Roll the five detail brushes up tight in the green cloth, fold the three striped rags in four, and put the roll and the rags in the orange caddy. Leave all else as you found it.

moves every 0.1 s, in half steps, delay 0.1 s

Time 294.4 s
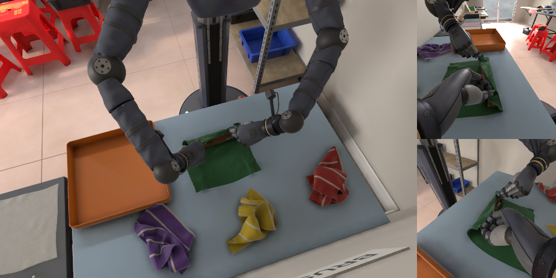C563 R475703341475587542588503547000t518550621i523568625m506542623r490542558l479541553e428625362 L519703360471582550588503548000t521453624i523439624m507452627r490457556l478458551e594647412

R506514493 L509516488505502505500
R505512495500502502500 L507514487505502505500
R503510497 L504510491505502503500
R503508497 L503508495503502503500
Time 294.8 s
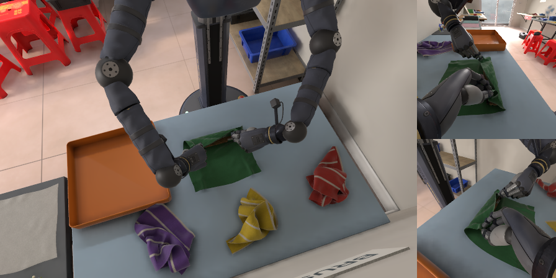C563 R476706339475587543589504545000t518550621i523568625m506542623r490542558l479541553e432627362 L521706357468578554588504546000t521453624i523439624m507452627r490457556l478458551e588647409

L503506497
R500502498 L502504499
R500500500500502500500
Lt495491497i500502500m498507496
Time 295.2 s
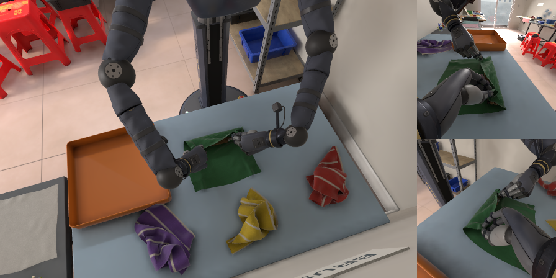C563 R476707338475587543589504545000t518550621i523568625m506542623r490542558l479541553e433628362 L521707356467577555589505546000t521453624i523439624m507452627r490457556l478458551e585647408

R500500500 Lt495494498i501500500m498505497
Rt498498501 Lr500501501l501500501
Rt498500501i500499500m500501501l500500499 Li500501500r500501502
Rt497495504i501497501m501505503r500498509l500498507
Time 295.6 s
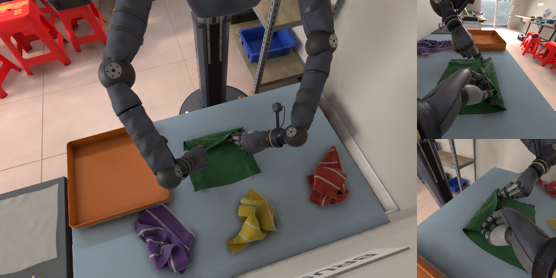C563 R476707338475587543590504544000t518550621i523568625m506542623r490542558l479541553e433628362 L521707356467577555589505546000t520452624i524437625m506452626r490457556l478458551e585647408

Rt497494503m501508502 Lt496493497i499503499m500506497
Rt497480502i501496500m502523504r500499504l500499504 Lt496495498i499502499m500504497
Rt497476501i500503500m501522502r500500502l500500502 Lt495505500i500499500m501494499r500500502l501500501
Rt497479501m500517501 Lt495518501i500495501m500488499r500502507l501502506
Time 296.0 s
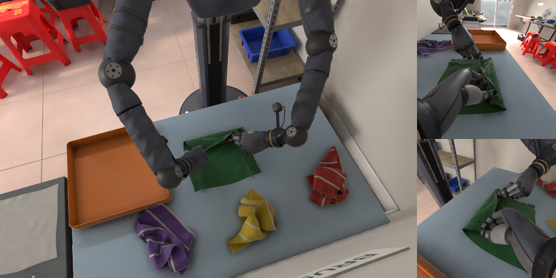C563 R476707338475587543590504544000t518547624i524565626m506548624r490540565l478539559e433628362 L521707356467577555589505546000t520452624i523437625m506452626r490458557l478458552e585647408

R500498500t499488500m499510499 Lt495523500i500494500m500483500r500501504l500501504
Lt495524500i500495500m500480500r500501503l500501502
Rm500504500 L500498500t498512499m500488500r500500502l500500502
Lt500504500m500495500
